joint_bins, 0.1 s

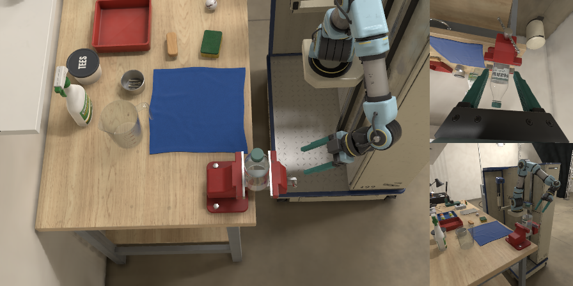R joints 10 10 19 116 -51 73 119, 574 -251 205, 0 -72 -70, 100 5 -6, 56. Torso joints 643. Camera 1110 -425 1612, -39 -6 -92, 1 100 -6

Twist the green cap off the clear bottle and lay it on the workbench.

133 124 124 116 145 128 132 180 128
